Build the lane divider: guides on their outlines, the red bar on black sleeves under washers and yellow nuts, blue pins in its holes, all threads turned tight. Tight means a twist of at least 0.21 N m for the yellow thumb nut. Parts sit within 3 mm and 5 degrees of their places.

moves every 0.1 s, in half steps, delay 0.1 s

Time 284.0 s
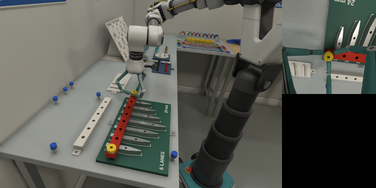C533 R498613414500600500457500410034t500477667i521512667m479512667e526526500

R501498498500358500500
R502498500502360500500
R501498498500360502500e492478500
R503498497500360500500
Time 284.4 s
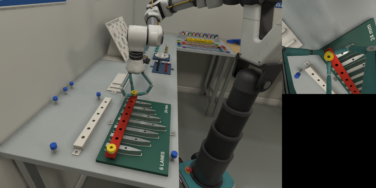C533 R498613414500600500540500409034t500477667i521512667m479512667e524523500

R504498499500358500500
R502498500500358500500
R502498500500360500500
R501496498500360500500e492476502
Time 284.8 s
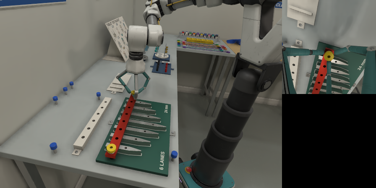C533 R498613414500600500596500471034t500477667i521512667m479512667e522519499

R503498497500360500500
R501496498500358502500
R502498500500362500500
R502498500500382500500
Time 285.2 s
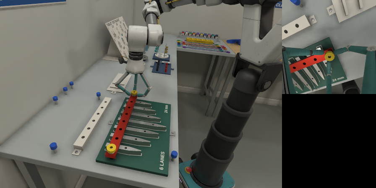C533 R498613414500600500585500553034t500477667i521512667m479512667e521516499

R502498500500408500500
R503498497500444500500
hold
R504498499500492500500
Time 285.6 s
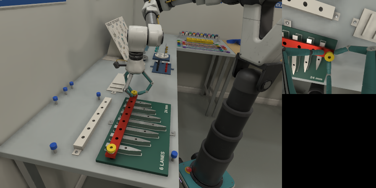C533 R497613414500600500540500592034t500477667i521512667m479512667e520514498

hold
hold
R502498500500506500500t500502500i498499500m502499500
R501496498500514500500t500504500i496498500m504498500
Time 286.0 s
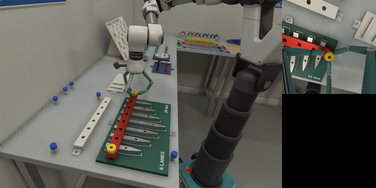C533 R498613414500600500536500593034t500477667i521512667m479512667e520514498

R501496498500532500500t500504500i496498500m504498500
R503498497500552500500t500504500i496498500m504498500
R504498499500586500500t500501500i498499499m502499499e505504505
R504498499500614502500t500503498i495498497m505497497
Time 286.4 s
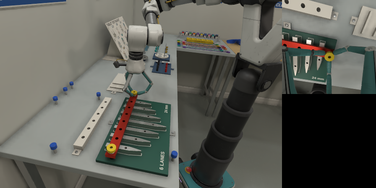C533 R498613414500600500551500586027t500481667i518510668m483510668e520515499

R504498499500632502500t500505496i491496495m507495495
R504498499500638500500
R501496498500640500500m506496497
R503496497500642500500
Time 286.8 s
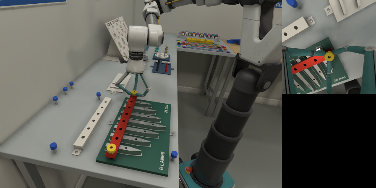C533 R498613414500600500596500529025t500481666i518509667m484509666e521517499

R503496497500642500500e509514504
R503496497500642502500
R503496497500640502500
R503496497500640500500
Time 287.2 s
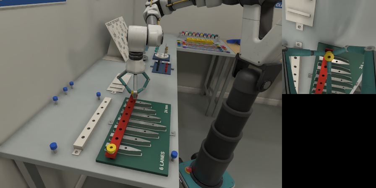C533 R497613414500600500584500446025t500481666i518509667m484509666e523520500

R503498497500642500500
R503498497500642500500e509514502
R503496497500642500500
R503496497500640500500
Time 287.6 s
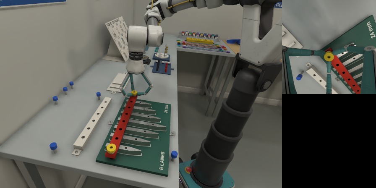C533 R498613414500600500514500401025t500481666i517508666m484509666e524524500

R503496497500640500500
R503496495500642500500
R503498495502642500500e511516502
R503498495502642500500
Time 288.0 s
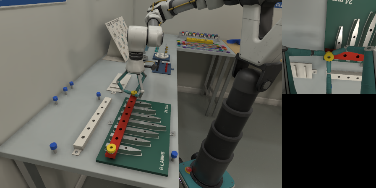C533 R498613414500600500435500424025t500481666i517508666m483509667e526527500

R501496498500640502500
R501496498500642502500
R501496498500642502500
R501498496500642500500e513520501
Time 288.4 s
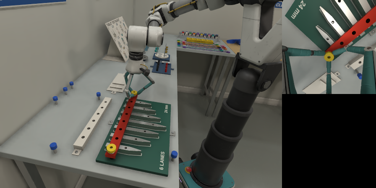C533 R498613414500600500400500500025t500481666i517509666m483509667e528531499

R501498498500640500500
R503496497500638500500
R501496498500618500500
R501496498500592500500
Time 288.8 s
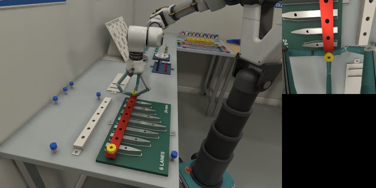C533 R498613414500600500434500576025t500482665i517509666m483510667e530535499

R501496498500556500500t500503499i494499498m506496497e505504503
Rt500504498i493498497m507495496
Ri492498497
R501498498502502501500
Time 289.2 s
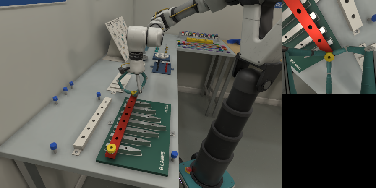C533 R498613414500600500471501596025t500482666i517509667m483510667e532537499

hold
Rt500503499i494498497m506496497
R503496497500500500500i495498498m505497498
R503496497500494500500t500501499i498499499m502499499
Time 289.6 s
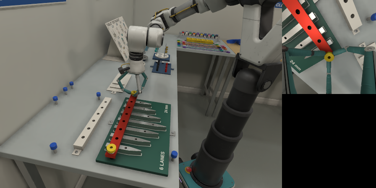C533 R498613414500600500472500596025t500482666i517510667m483509667e531537498

R503496497500486500500t500499500i501500500m500501500
R502498500500468500500i501501500m499500500
R502498500500448500500t500498500i501501500m499500500
R502498500500414500500t500497500i502501500m499501500
